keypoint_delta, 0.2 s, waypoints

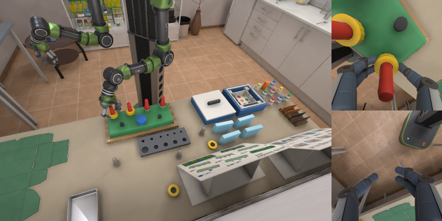R -712 602 855, 0 100 0, 99 0 -14, 37, tips 0 -28 146, 12 27 147, -12 26 147. L -277 717 548, 0 100 0, -55 0 -83, 44, tips 0 31 145, 12 -29 146, -12 -30 146. Base. Camera 814, 3 78 63, 100 -4 0

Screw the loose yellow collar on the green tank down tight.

R500500500495500500504500500t500499500i500500500m500500500 L499500501508499513492499489t500491498i500506499m500507499 B500500500
